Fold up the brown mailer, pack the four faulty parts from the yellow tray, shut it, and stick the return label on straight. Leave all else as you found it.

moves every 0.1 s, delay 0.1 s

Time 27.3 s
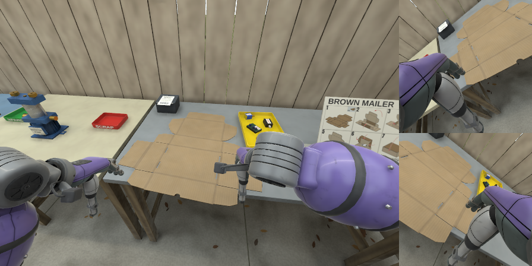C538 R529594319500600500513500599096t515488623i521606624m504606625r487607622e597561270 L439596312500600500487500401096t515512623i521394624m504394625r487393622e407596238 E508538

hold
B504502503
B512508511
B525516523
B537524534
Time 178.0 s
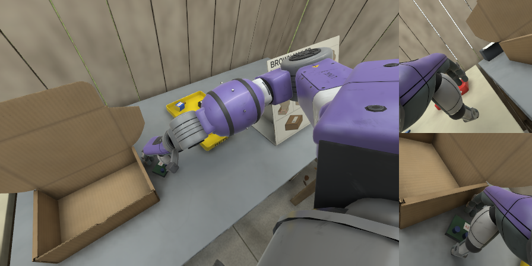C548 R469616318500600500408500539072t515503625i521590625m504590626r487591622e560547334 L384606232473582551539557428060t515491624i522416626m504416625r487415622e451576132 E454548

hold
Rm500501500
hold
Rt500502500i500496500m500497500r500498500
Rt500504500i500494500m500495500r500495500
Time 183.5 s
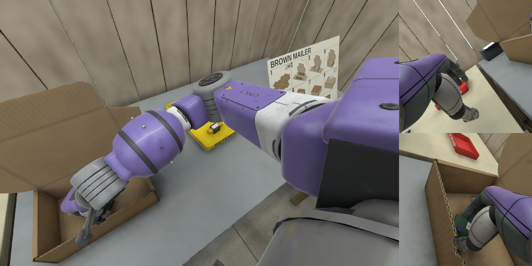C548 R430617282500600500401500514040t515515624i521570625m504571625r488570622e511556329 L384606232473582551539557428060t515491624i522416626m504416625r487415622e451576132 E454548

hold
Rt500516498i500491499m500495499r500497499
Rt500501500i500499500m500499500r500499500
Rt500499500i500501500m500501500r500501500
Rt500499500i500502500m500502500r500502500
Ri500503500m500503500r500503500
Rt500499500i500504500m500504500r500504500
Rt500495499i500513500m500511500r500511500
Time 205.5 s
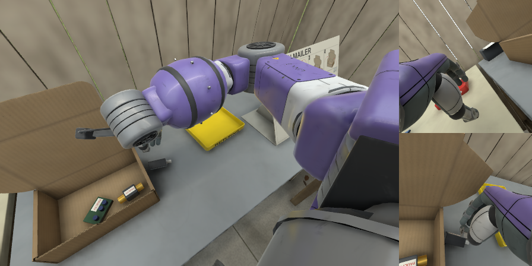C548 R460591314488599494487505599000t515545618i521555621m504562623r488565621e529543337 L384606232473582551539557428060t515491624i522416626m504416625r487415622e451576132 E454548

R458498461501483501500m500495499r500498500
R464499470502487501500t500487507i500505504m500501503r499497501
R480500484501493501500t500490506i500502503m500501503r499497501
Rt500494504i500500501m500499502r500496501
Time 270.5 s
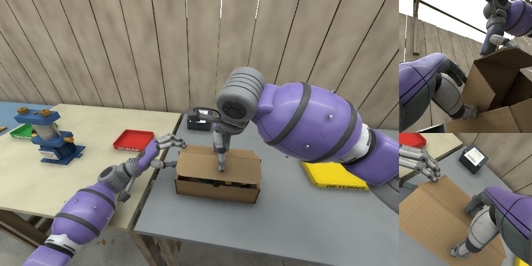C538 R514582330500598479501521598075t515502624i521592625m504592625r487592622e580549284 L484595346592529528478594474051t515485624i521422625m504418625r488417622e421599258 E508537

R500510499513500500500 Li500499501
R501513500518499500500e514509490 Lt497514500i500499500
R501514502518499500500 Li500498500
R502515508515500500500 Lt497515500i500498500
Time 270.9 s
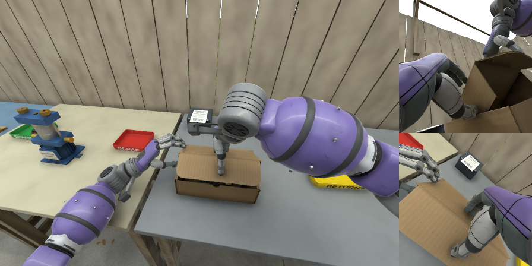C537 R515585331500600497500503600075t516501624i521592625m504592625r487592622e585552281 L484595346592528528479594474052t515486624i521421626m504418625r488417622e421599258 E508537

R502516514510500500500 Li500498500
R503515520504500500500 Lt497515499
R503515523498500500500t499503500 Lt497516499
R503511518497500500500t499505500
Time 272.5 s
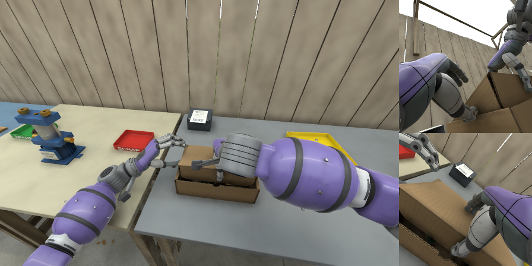C537 R515598336500599513500487599079t515502625i521596625m504597624r487592622e586560278 L484595346592528528479594475054t515487624i521418626m504418625r488417622e422599258 E508537

Rt500507500i500493501r500496500 Lt498513498
Rt501511500i500491501m501494501 Lt499512499
Rt500513500i500490501 Lt499511499
Rt500514500 Lt499512499
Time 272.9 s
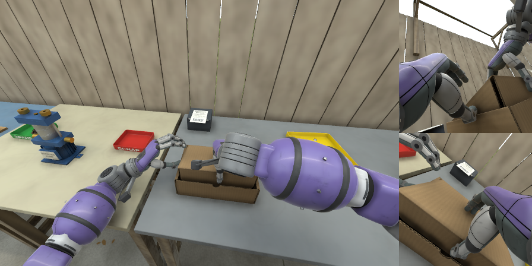C537 R515598336500599513500487599079t515502624i521595625m504597624r487589622e586560278 L484595346592528528479594475053t515486622i521418626m504418625r488417622e422599258 E508537

Rt500515500i500490501
Rt500513500
Rt500510500i500491501
Rt500509500i500492501m500495501
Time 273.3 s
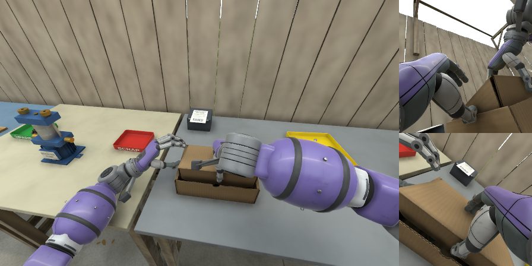C537 R515598336500599513500487599078t515503624i521595625m504597624r487588622e586560278 L484595346592528528479594475053t515486622i521418626m504418625r488417622e422599258 E508537

Rt500507501i500493501
Rt500505501i500494501m500496502
R500507497497500500500t500504501i500495501m500496502r500501500 L496499501
R499508490502500500500t500502500i500497501m501498501r500503500 L488488502e498500499
R498510484505500499500t500498500i500500501m501499501r500507500 L477476504
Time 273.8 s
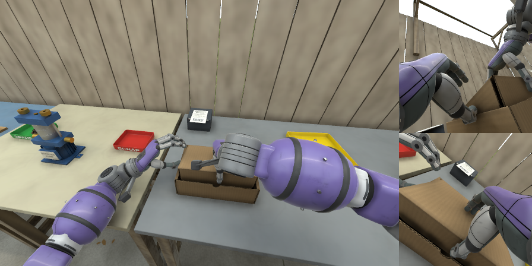C537 R515599335500599514500486599082t515500625i521596625m503598625r487589622e587561277 L483594346592529528478594474058t515491622i521418626m504418625r488417622e421599258 E508537

R498510481507500500500t500497500i500501500r500508500 L469464505t500498502
R498511482507500500500t500496500 L470464504t501492503
R498513484505500500500m500496500 L483479502t501491502
R498515486i500498501
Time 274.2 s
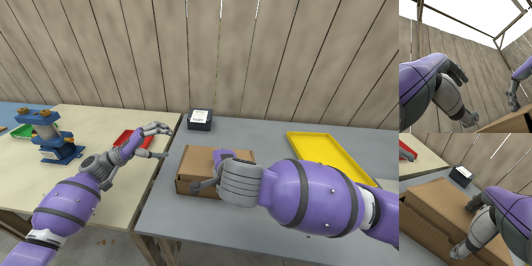C538 R514602328500597525500475597087t515497625i521598625m504600625r487597622e588566273 L472581347592529528478594474059t514492624i521418626m504418625r488417622e415595259 E508537

R499514489498500500500m500494500 Lt500498500
R499512492495499500500i500498501
Rm500494500
R501500496499500500500i500498500e502497501
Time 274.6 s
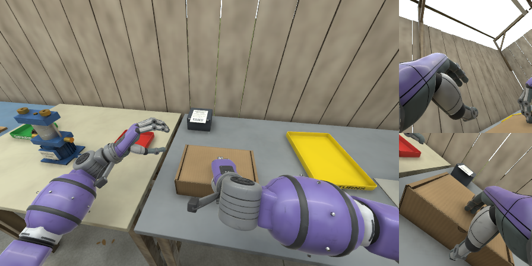C538 R514606325500597524500476597087t515497625i521598626m504600624r487597622e588568272 L472581348592529528478594474055t515488624i521418626m504418625r488417622e415595259 E508537

R503487493504500500500m501492501e505494500
R511472492506500500500i501497500m500493501e512489497
R524462493504500500500i501500500m500500501e524480492
R530466495i500501500m500503500
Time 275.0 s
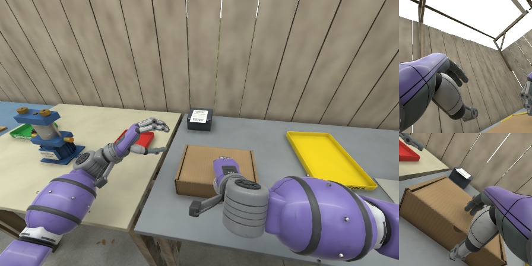C538 R517598322500595530500470595082t515497625i521595626m504593625r487597622e594563270 L472581347592529528478594474056t515489624i521418626m504418625r488417622e415595259 E508537

R519481497500500500500m500504500
R506494499
hold
hold
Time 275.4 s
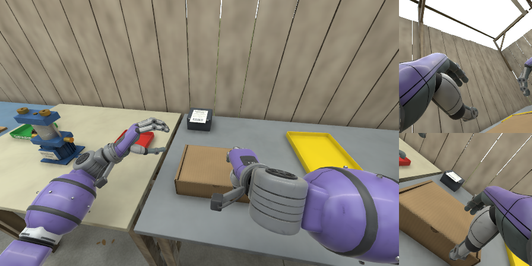C538 R524591321500595530500470595084t515497625i521596626m504597626r487597622e598560268 L472581347592529528478594474056t515489624i521418626m504418625r488417622e415595259 E508537

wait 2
Lt500501500i500497500m500499500
Lt500508501i501491501m500494501r500509498
Lt500516501i502482500m501486501r501529484
Lt500520499i502482499m502480500r502541460
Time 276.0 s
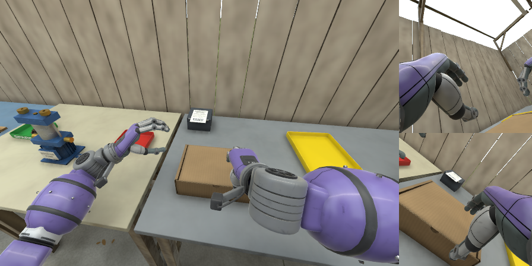C538 R524591321500595530500470595084t515497625i521596626m504597626r487597622e598560268 L472581347592529528478594474065t515493625i522412626m504414626r488423621e415595259 E508537

Lt500516498m502482499r502529453
Li501494499r502512463
Li501497499
Lr500501494
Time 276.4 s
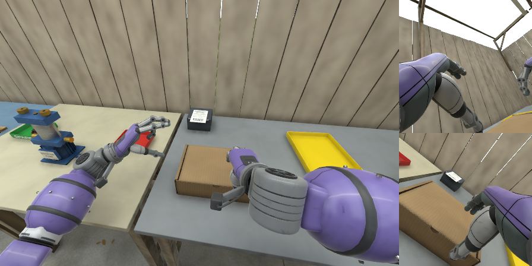C538 R524591321500595530500470595084t515497625i521596626m504597626r487597622e598560268 L472581347592529528478594474096t515512623i524395625m506394625r490460570e415595259 E508537

Lr500500498
Li500497499e508504500
Le518510500
Le526513501
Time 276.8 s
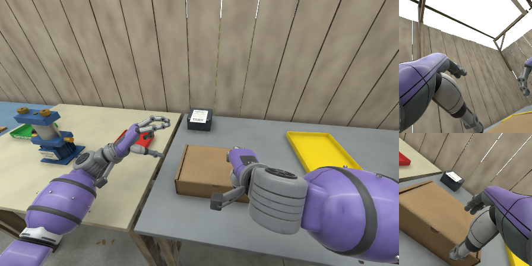C538 R524591321500595530500470595084t515497625i521596626m504597626r487597622e598560268 L472581348592529528478594474096t515513623i524397625m506394625r490460567e418597259 E508537

Le530513502
Le531511504
Le526508504
hold
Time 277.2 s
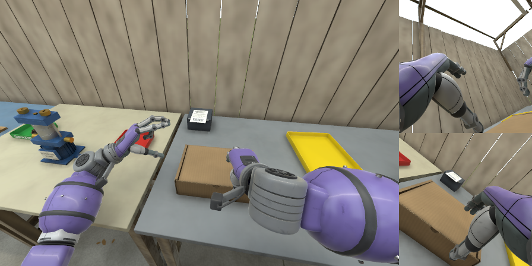C538 R524591321500595530500470595084t515497625i521596626m504597626r487597622e598560268 L472581347592529528478594474096t515512623i524395625m506394625r490460567e430601260 E508537

hold
L499500500
hold
Lt500499500i500501500
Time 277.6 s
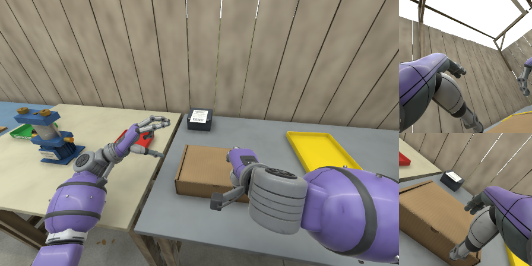C538 R524591321500595530500470595084t515497625i521596626m504597626r487597622e598560268 L472581347592529528478594474096t515512623i524395625m506394625r490460567e431601260 E508537

R512504500498498500500 L499502505499496501500t500494502i500507501m500506500
R531510499495495500500 L498506513496489504500t500489502i500511501m500512500
R546514496493493500500 L497508519494484506500t500485501i500508499m500512500
R549514492494493500500e539481453 L497507521493482506500m500512500
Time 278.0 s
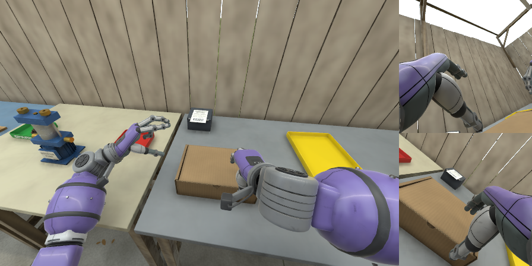C538 R532593321499597526496474597084t515497625i521596626m504597626r487597622e608557258 L471582351587533535477592469085t515504625i523406627m506402625r490460567e431602258 E508537

R549512490496494500500e535479451 L496508522493481506500t500492499i500506499m500512500
R548511488497496500500e529480451 L497509522493481506500t500490500i500511500m500512500
R547512486498497500500e523481452 L497509521493482506500t500488500i500512500m500512500
R548512485 L497508522493482506500t500488500i500511500m500512500
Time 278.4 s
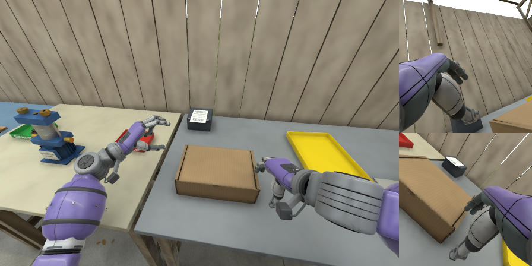C538 R551599316497598520488480597084t515497625i521596626m504597626r487597622e620548238 L469586361573545552480586454060t515491625i523416626m506417625r490460567e430603256 E508537

R548513484499499500500 L497509522493481507500t500490500i500512500m500512500
R546513485 L497508522493482506500t500491500i500507500m500505500e504500503
R546514485499499500500 L497508522493482506500t500498500i500505500m500504500e516502506
R546514484499499500500 L498508522493482506500t500497500i500503500e528504509
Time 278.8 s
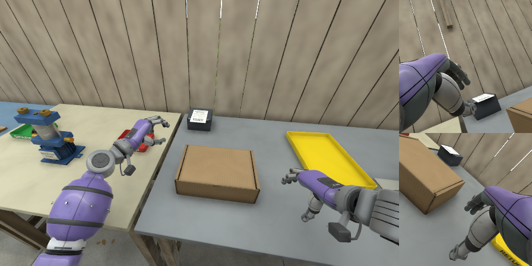C538 R571604310497598519486481597084t515497625i521596626m504597626r487597622e625541220 L467590371553556563487579441035t515478625i523428626m506429625r490460567e432603257 E508537

R546513483499499500500 L498508523493482507500t500498499m500503499r500500499e534503511
R545512483499498499500 L497509523493481507500t501490498i500505499m500505498r500500497e536501513
R535508487 L497508524493481507500t500498500i500502500m500501500r500500499e538498515
R517503494 L497509523493481507500i500499500m500499501r500500501e538495516
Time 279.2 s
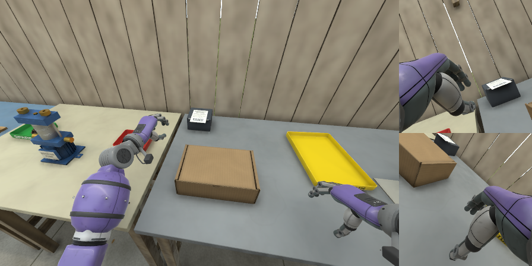C538 R590609303497598518484482597084t515497625i521596626m504597626r487597622e625535209 L465594380531566568496572431025t515473623i523432625m506433624r490460565e446603262 E508537

L498507518494486505500e530494513
L499505509497493503500e516496507
Lt500501500e506499502
L500501500
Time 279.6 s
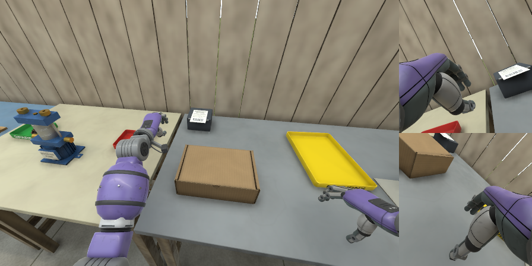C538 R592610302497598517484482597084t515497625i521596626m504597626r487597622e625535208 L464596386516572568504568427029t515475624i523431625m506431625r490460566e453602266 E508537

hold
B500501498
B501506493
B501512486
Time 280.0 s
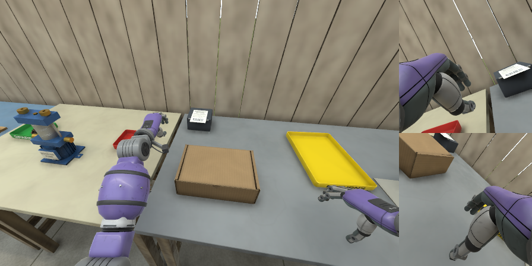C538 R592610302497598517484482597084t515497625i521596626m504597626r487597622e624535208 L464596386516572568503568427030t515476624i523430625m506431625r490460566e453602266 E508537

B501518479
B501523472
B502528466
B502532461
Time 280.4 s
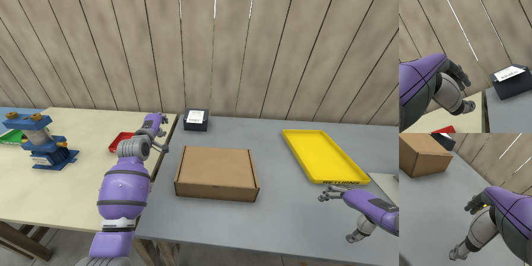C538 R592610302497598518484482597084t515497625i521596626m504597626r487597622e623535207 L464596386516572568503568427030t515476624i523430625m506431625r490460566e453602267 E508537

B502535459
B502537457
B503537455
B503537455
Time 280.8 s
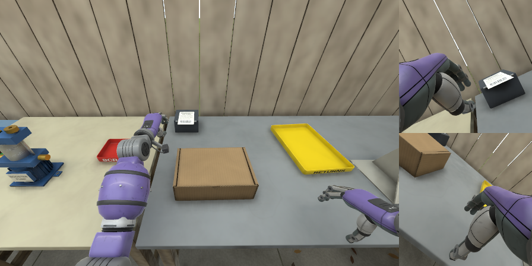C538 R592610302497598518484482597084t515497625i521596626m504597626r487597622e623535206 L464596386516572568503568427030t515476624i523430625m506431625r490460566e453602267 E508537

B503535457
B502533460
B502530463
B502527468
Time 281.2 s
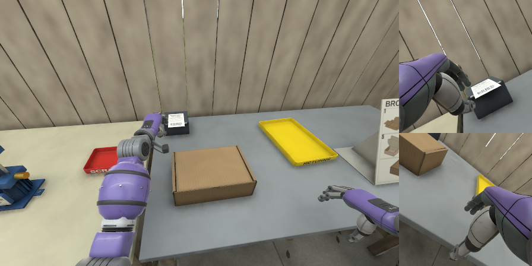C538 R592610302497598518484482597084t515497625i521596626m504597626r487597622e624535207 L464596386516572568503568427030t515476624i523430625m506431625r490460566e453602267 E508537

B501521475
B501516481
B500509489
hold
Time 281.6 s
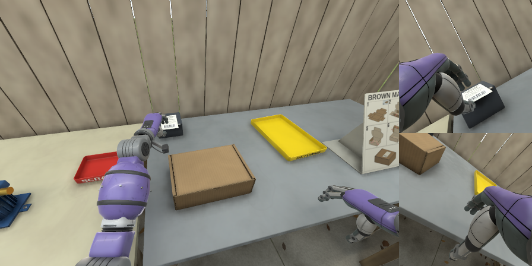C538 R592610302497598518484482597084t515497625i521596626m504597626r487597622e625535208 L464596386516572568503568427030t515476624i523430625m506431625r490460566e454602266 E508537

hold
L501502500
L501512502e490501499
L500522505500501500500e482500500
